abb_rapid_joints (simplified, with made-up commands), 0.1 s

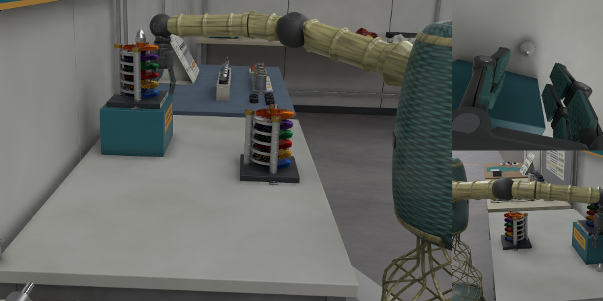R joints 104 38 58 35 -64 -87 -105, 965 -604 149, -1 1 -100, -99 -14 1, 54. Torso joints 565. Base. Camera 365 1388 579, 17 -94 -30, -98 -19 3
MoveAbsJ [104.0,37.6,57.9,34.7,-64.0,-86.6,-105.1], v10, fine, tool0;
g_MoveTo 53.5;
Set_torso [564.6];
Set_base [0.0,0.0,0.0];

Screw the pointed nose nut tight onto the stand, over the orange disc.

MoveAbsJ [99.7,37.4,59.5,33.8,-65.5,-83.5,-106.2], v400, fine, tool0;
Set_torso [566.7];
Set_base [0.1,0.1,0.0];
